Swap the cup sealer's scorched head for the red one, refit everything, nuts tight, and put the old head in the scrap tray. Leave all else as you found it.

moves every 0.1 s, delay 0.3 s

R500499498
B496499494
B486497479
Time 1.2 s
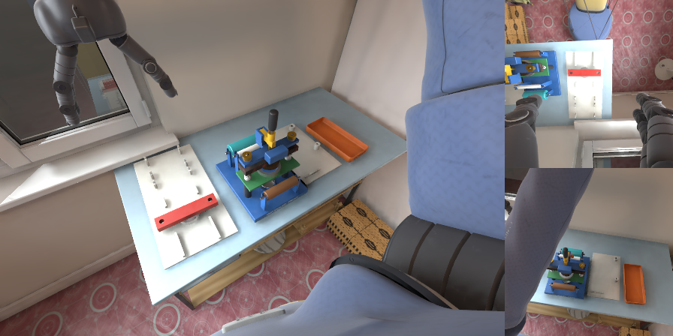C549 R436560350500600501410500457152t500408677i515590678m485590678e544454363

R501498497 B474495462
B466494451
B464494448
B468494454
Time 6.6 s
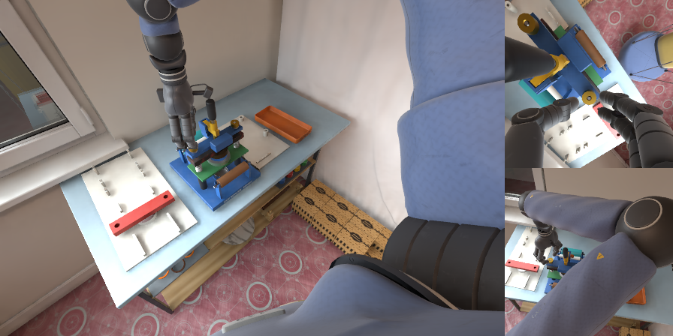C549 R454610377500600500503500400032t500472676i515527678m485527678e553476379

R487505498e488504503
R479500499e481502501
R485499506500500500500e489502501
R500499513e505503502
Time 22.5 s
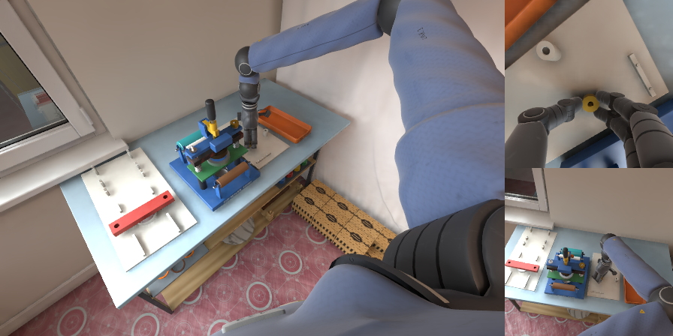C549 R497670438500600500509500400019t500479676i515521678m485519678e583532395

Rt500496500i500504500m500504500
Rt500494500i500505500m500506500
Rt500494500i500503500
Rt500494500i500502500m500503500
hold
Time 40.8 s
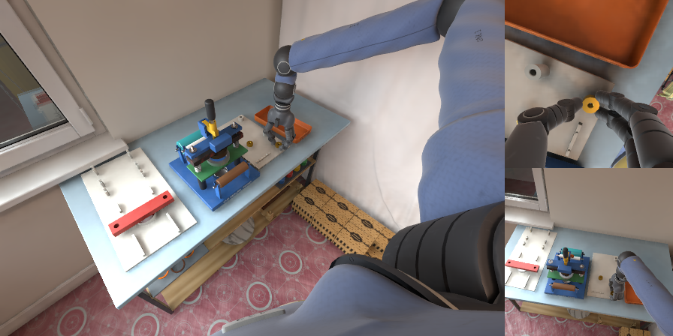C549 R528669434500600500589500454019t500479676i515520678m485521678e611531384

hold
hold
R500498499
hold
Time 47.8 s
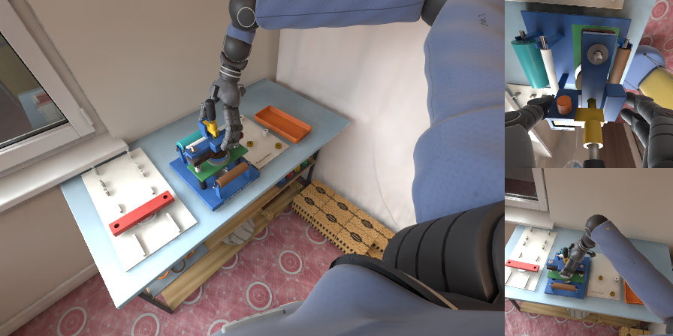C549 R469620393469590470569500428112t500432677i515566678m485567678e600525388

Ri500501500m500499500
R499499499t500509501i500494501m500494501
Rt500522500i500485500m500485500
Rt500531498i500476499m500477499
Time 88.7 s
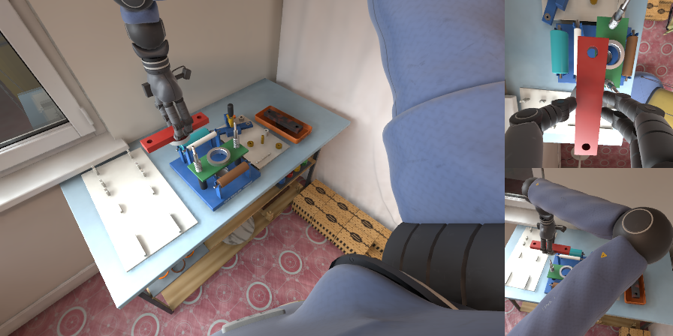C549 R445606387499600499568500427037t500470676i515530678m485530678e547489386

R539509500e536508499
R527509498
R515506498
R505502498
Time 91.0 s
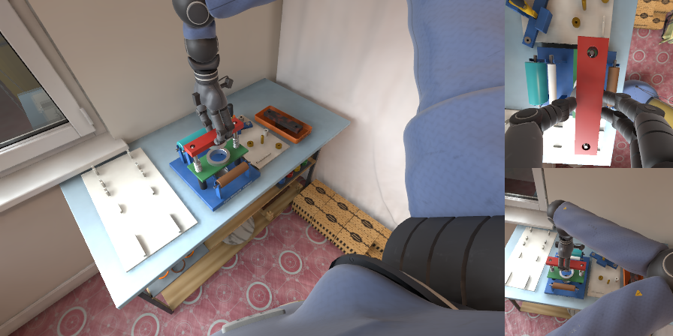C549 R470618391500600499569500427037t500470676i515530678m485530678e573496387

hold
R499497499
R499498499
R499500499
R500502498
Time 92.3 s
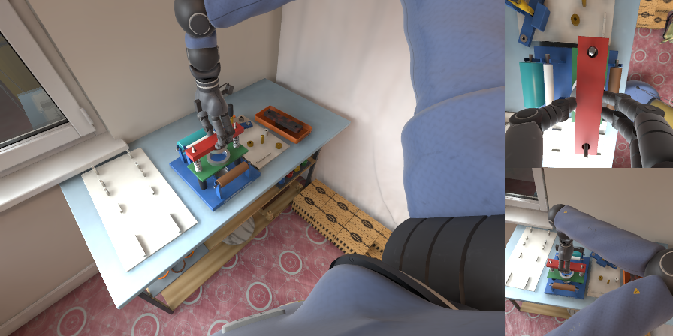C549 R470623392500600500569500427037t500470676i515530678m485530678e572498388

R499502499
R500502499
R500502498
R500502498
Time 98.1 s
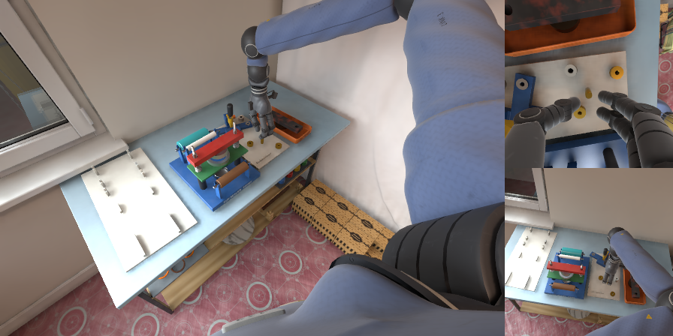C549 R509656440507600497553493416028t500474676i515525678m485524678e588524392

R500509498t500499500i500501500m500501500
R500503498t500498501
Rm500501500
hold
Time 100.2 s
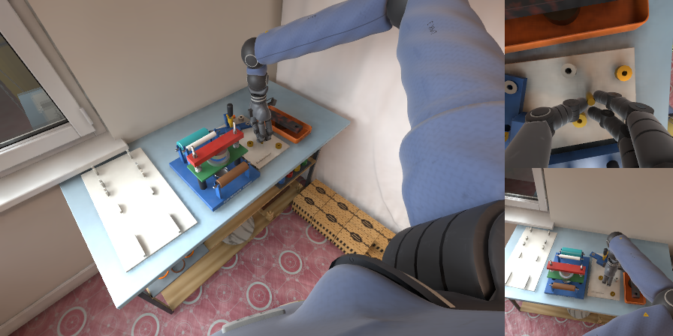C549 R509665440507600496553493416003t500487676i515517679m485509677e586528393

R497475498500499500500i500494498
R494466496500498500500
R488459494501498500500e495478497
R482456491500497499500e489477498
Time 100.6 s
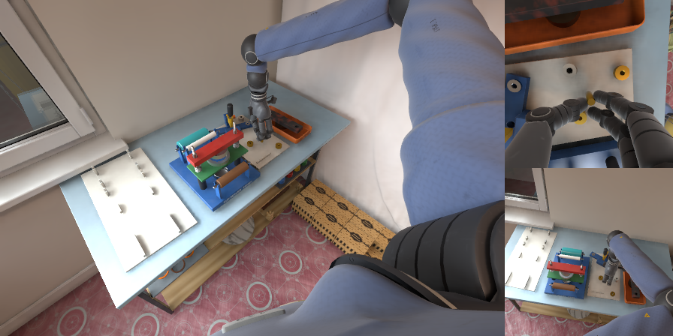C549 R509661440507600496553493416003t500487676i515516678m485509677e587527393

R475455488500497499500e485478499
R473457487500497499500e484480499
R471459485500497500500e482480499
R471461483499497500500
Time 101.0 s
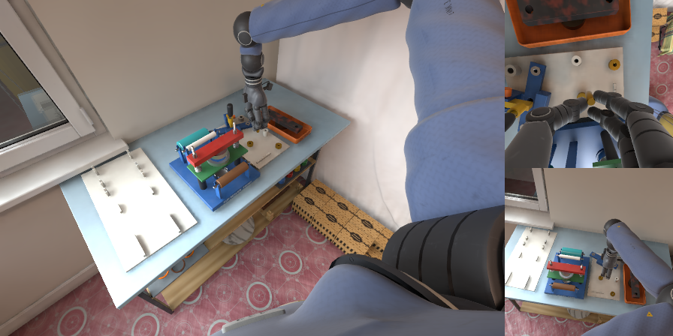C549 R503644438507600497557494418003t500487677i515516678m485509677e586518391

R469463480499496500500e477474497
R469464477e474467494
R469468473500497499500e476473494
R470472469500496500500e480483496
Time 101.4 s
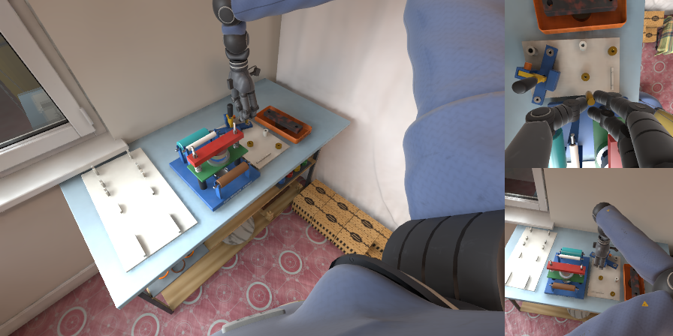C549 R491627431507600498560494420003t500487677i515516678m485509677e580508390

R472479464499496500500e484489498
R475485459499497500500e485489498
R480494455500497500500e484482494
R483501452500497500500e486484494
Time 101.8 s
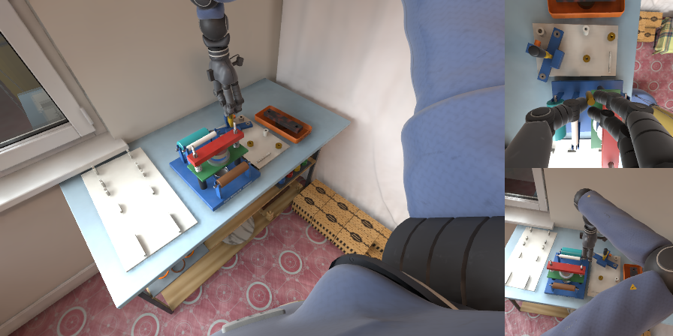C549 R478614420508600499564494424003t500487677i515516678m485509677e570496388

R488506455499497500500e491496499
R492509461e495504503
R496508472499499500500
R498505482
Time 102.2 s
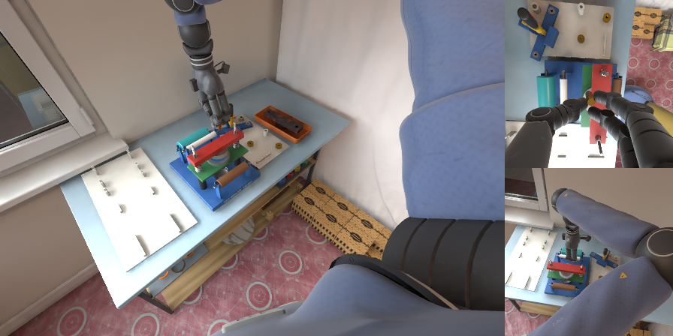C549 R469613401508600499568494427003t500487677i515516678m485509677e564488385

R498502491
hold
hold
hold
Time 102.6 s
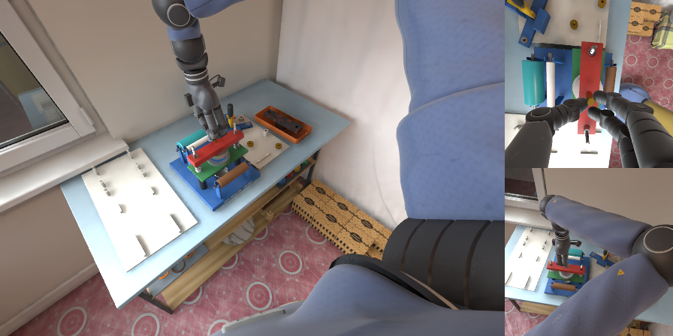C549 R468617390508600499569493428003t500487677i515516678m485509677e561489386

R500501499
R500503499
R500503499
R500503499
R500502499
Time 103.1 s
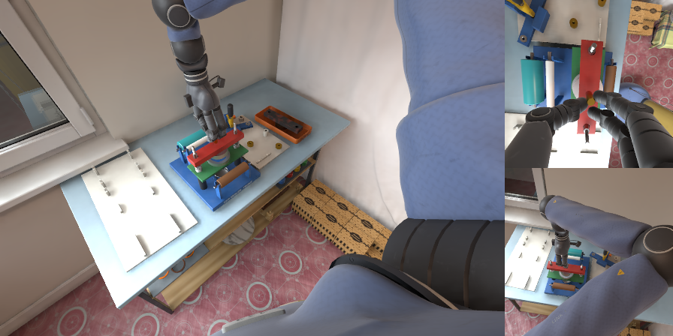C549 R468617390508600498569493428003t500487677i515516678m485509677e561490386

R500502499
hold
hold
Rt500502500i500496499
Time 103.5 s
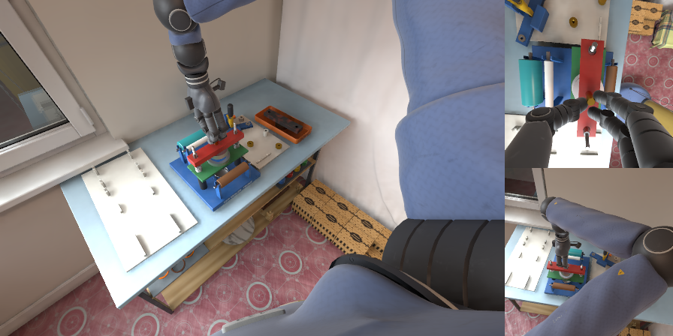C549 R468619391508600498569493428003t500487677i515516678m485509677e561491387

Rt500501500i500499500
Rt500499500i500501500m500501500
Rt500498500i500502500m500503500
Rt500496500i500503500m500504500
Rt500496500i500504500m500505500
Rt500491500i500507500m500511501
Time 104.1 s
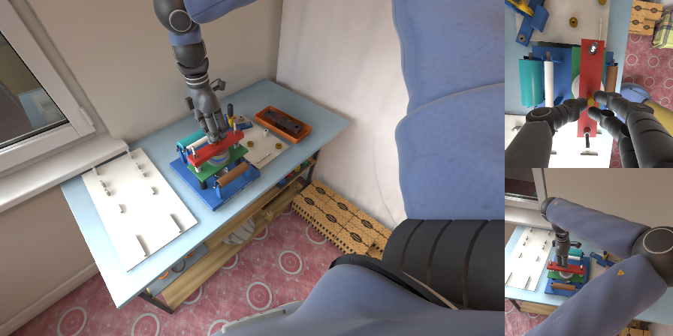C549 R468619391508600498569493428003t500487677i515517679m485509677e561491387

Ri500504500m500510501
hold
Rm500504500
hold
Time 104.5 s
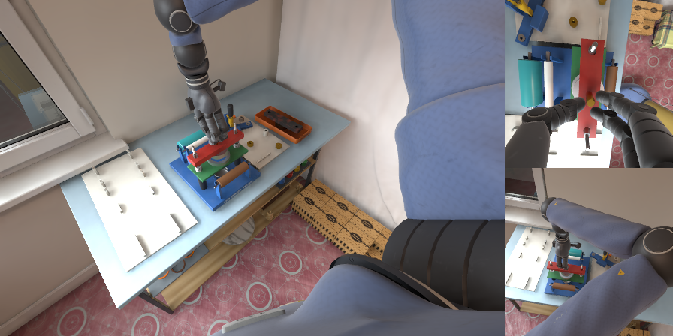C549 R468620391508600498569493428015t500481677i515521679m485515677e561491387

hold
hold
R499493498t500492500i500507500m500508500
R499486499t500484500i500515500m500516500
R499479500500501501500t500477500i500522500m500523500
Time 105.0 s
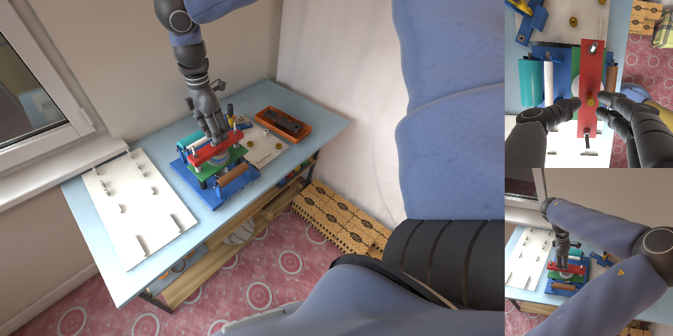C549 R468620391508600498569493428025t500476677i515523679m485523678e561491387

R499475504499502503500t500474499i500526499m500526500
R497477517498504505500t500474499i500527499m500527500e517498497
R494484531497506507500t500474500i500527500m500527500e517505500
R492493542496507508500i500518500e515514504
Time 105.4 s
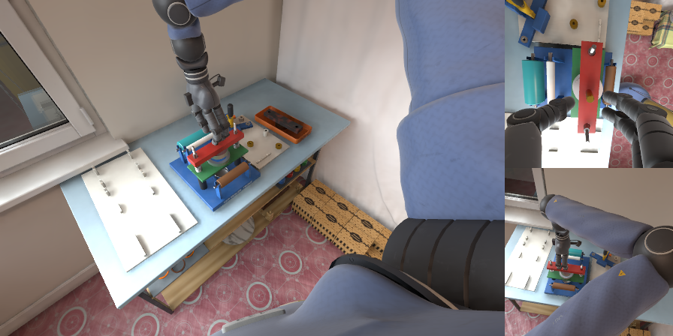C549 R468615391507600498569494427054t500461677i515537679m485537678e563489386

R492500548496508508500m500509499e512519507
R493507549497507508500i500503499e509522508
R496511548498507508500e508524509
R500517545498507507500
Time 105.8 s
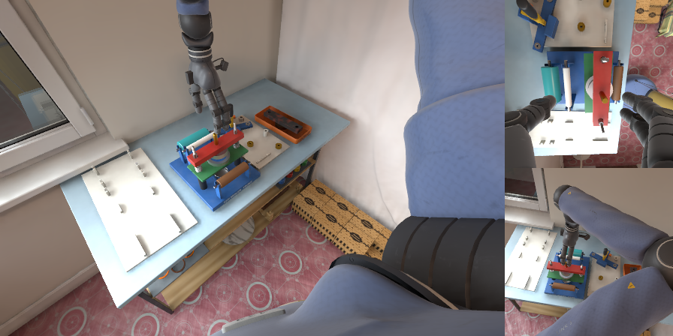C549 R465608403498600493563496422117t500430677i515569679m485569679e569490386

R503521545498506507500
R506526542498506507500
R509529541498506507500
R510530538498506507500
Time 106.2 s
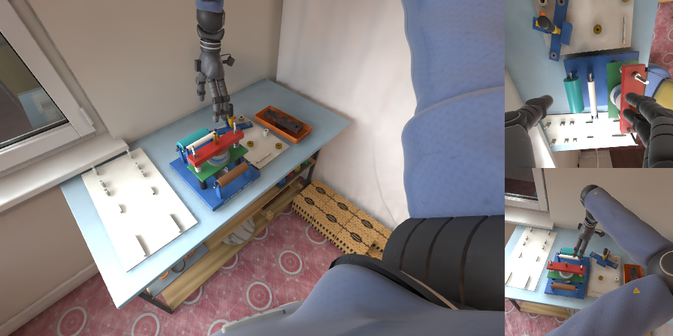C549 R463612422487599489556498417122t500427677i515572678m485572678e572499389

R512532537498506507500e508531507
R514532534499506507500
R516533532499506506500
R518535531499506506500
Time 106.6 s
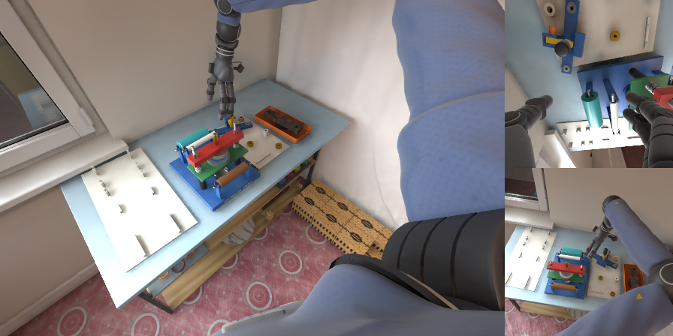C549 R467626442476596486547499412122t500427677i515572678m485572678e575512392

R519535529498505506500
R519533526499504505500
R517530521500503504500
R512521514500502502500
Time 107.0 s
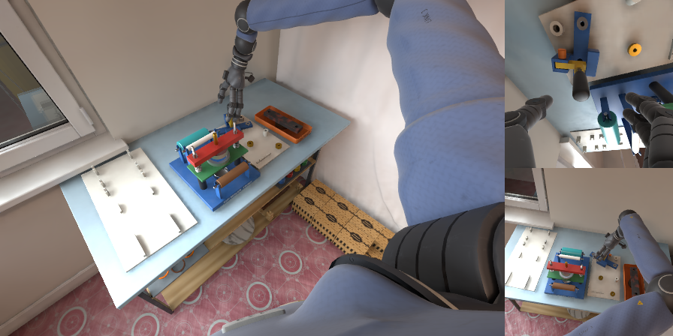C549 R473641457466593485540500408122t500427677i515572678m485572678e578524394

R507512508
R502504502
hold
hold
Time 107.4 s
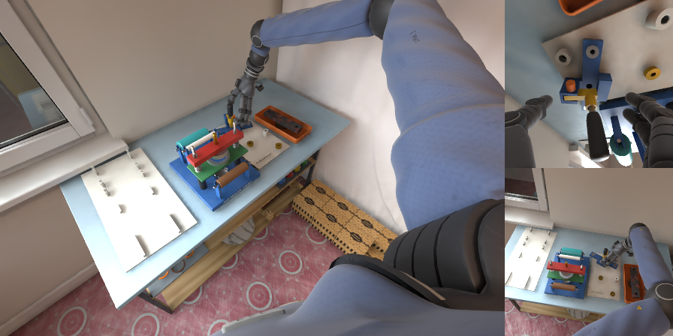C549 R480654467460590484536500407122t500427677i515572678m485572678e579535395

R500498499
R500499499t500502499i500499500m500499500
R498503498t500506500i500497501m500497501
R495507497t500502500i500497500m500497500
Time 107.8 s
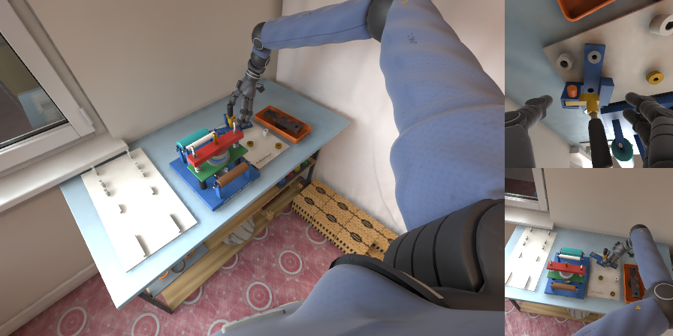C549 R481655468460590485536500407122t500427677i515572678m485572678e579536396

R492513497500501500500t500502500i500498500m500498500
R491518496t500502500i500498500m500498500
R491520496t500499500i500501500m500501500e489513504
R491518497501500500500m500501500
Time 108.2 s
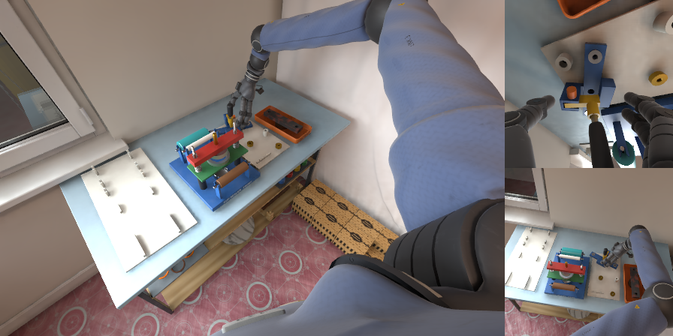C549 R480658468460590485536500407116t500430677i515569678m485569678e579537396

R493514496
R494510496
R497503498
R499500498
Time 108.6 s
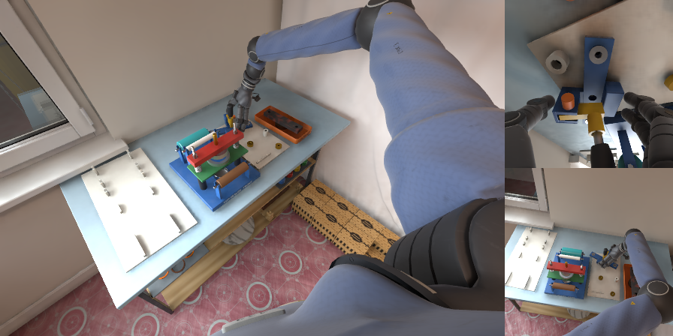C549 R477666467460590485535500406116t500430677i515569678m485569678e575541397

Ri500499500
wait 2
Rt500505500i500495500m500495500
hold
Ri500495500m500495500
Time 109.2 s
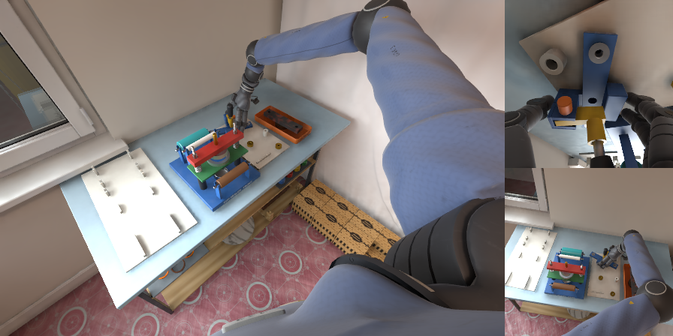C549 R475669466460590485535500406117t500430677i515569678m485569678e574543398

Rt500502500i500494500m500495500
Rm500495500
Rt500502500i500494500m500499500
Rt500498500i500494501
Ri500494501m500501500
Rt500510501i500491501m500492501
Rt500522499i500483500m500483500
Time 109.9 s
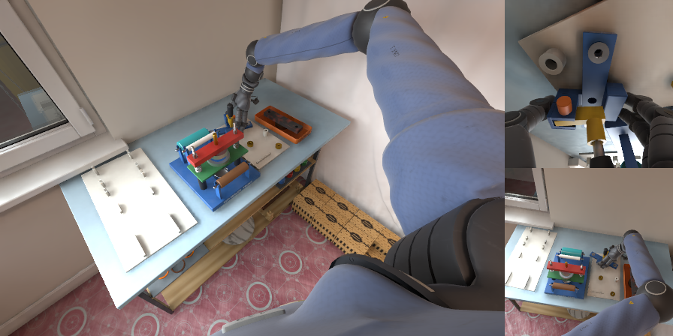C549 R475669466460590485535500406107t500434677i515563678m485563678e574543398

Rt500531498i500475499m500476499
Rm500476499
Ri500474499m500475499
hold
hold
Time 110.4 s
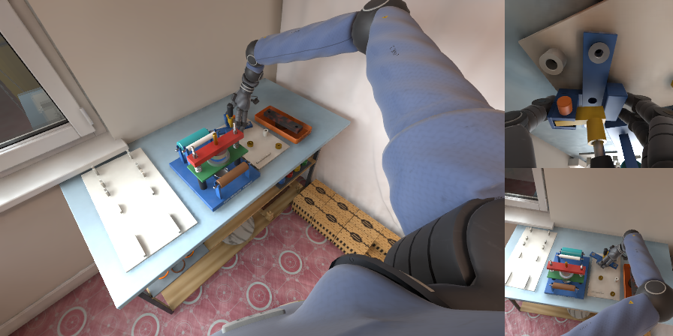C549 R475669466460590485535500406102t500437677i515562678m485562678e574543398

R500493499
R500486499
R498472499501499500500
R497460499501498500500
R494449499500496500500
R491446498500495500500
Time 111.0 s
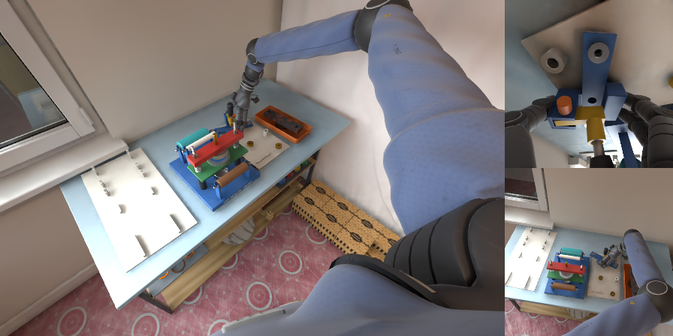C549 R476666466460591485535500406102t500437677i515561678m485561678e575542397

R488445496500494500500
R487447491499494500500
R488449485499494500500e488472497
R489452479500493500500e493471495
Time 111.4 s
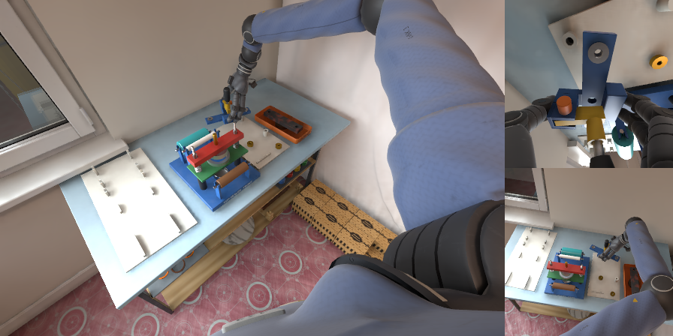C549 R473647466461591483541501409102t500437677i515561678m485561678e575532396

R490455471500493500500
R492460464500494500500
R494466459499494500500
R496470456499493500500t500530498
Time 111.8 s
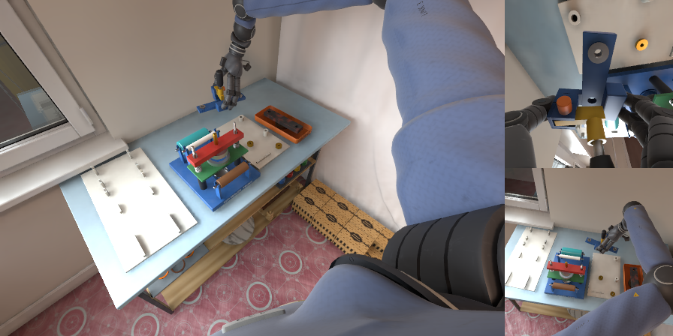C549 R468626459463591480549501413102t500437677i515561678m485561678e573519394

R496475453499493499500
R496476452499494500500e512487493
R497480451499494500500
R498483450499494500500
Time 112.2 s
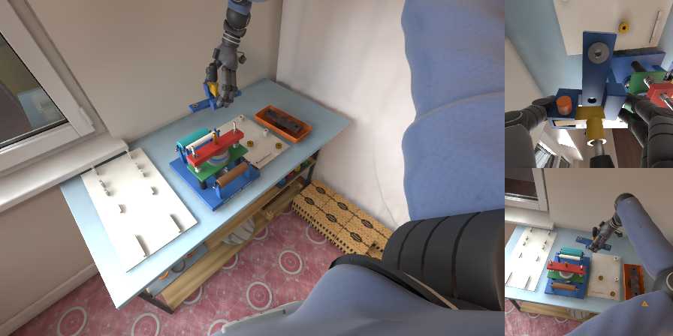C549 R465613441465591477557501418102t500437677i515561678m485561678e580510391

R498489449499494500500
R499493449499494500500
R499498453499495499500e508500498
R499502459499496500500e506500498
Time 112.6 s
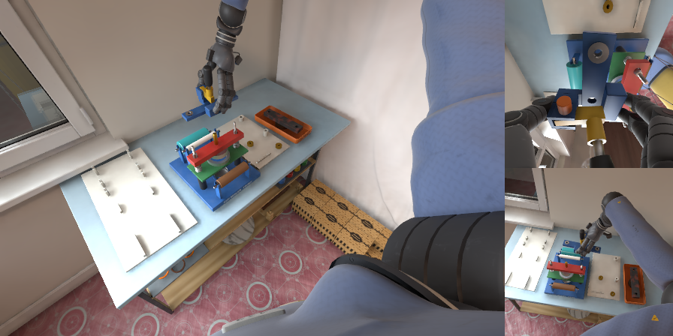C549 R464607420467591474564501423102t500437677i515561678m485561678e587505387

R499503470e505503499
R500502481499499500500
R500499491
hold
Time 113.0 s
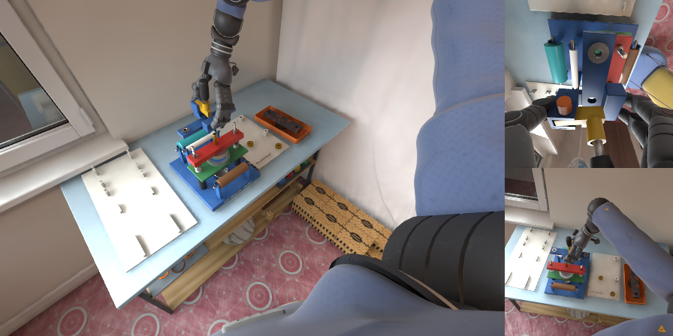C549 R464608402469591472569501427102t500437677i515561678m485561678e592505386

hold
hold
R504497495
R508497491
R511497488
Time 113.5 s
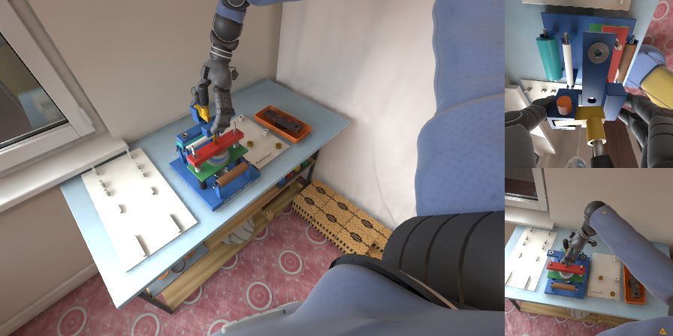C549 R463609398469591471569500427102t500437677i515561678m485561678e593506385

R511498488
R509500489
R505501493
R502501496
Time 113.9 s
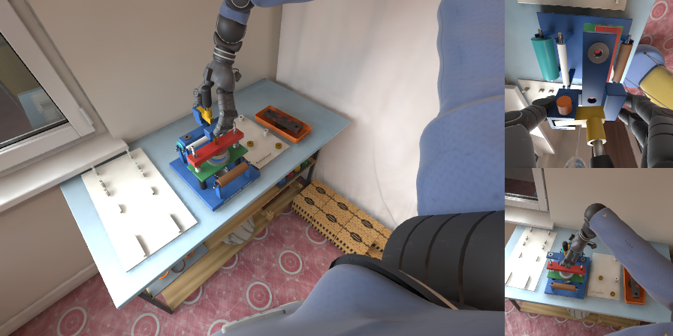C549 R466609396469591471569500427102t500437677i515561678m485561678e596506384

hold
hold
hold
R500497499
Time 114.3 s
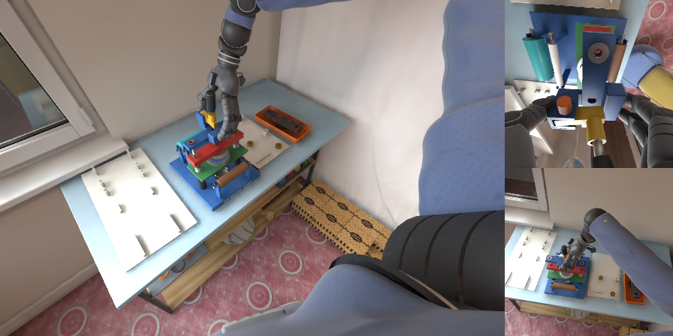C549 R469610393469590471569500427102t500437677i515561678m485561678e599508384

R500499499
R500501499
R499502499
R499502499
R500502499
